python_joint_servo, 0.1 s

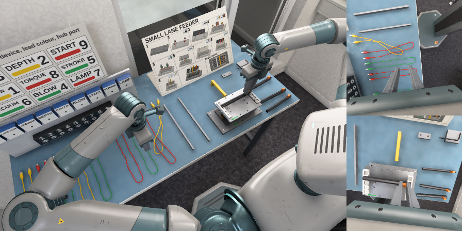R joints 113 56 -107 128 -79 84 71, 468 -271 995, -1 0 -100, -1 -100 0, 13. L joints 106 58 -90 130 105 -95 -17, 450 277 1039, 0 0 -100, -100 0 0, 32. Torso joints 674. Base. Camera 96 315 1775, 47 -23 -85, -50 -87 -4
right.servo_j([1.966, 0.971, -1.864, 2.234, -1.372, 1.467, 1.233])
right.gripper.move(0.013)
left.servo_j([1.855, 1.015, -1.570, 2.264, 1.839, -1.658, -0.305])
left.gripper.move(0.032)
torso.move(0.674)
base.move(0.000, 0.000, 0.000)

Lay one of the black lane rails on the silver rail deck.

right.servo_j([1.965, 0.970, -1.864, 2.234, -1.373, 1.467, 1.233])
right.gripper.move(0.023)
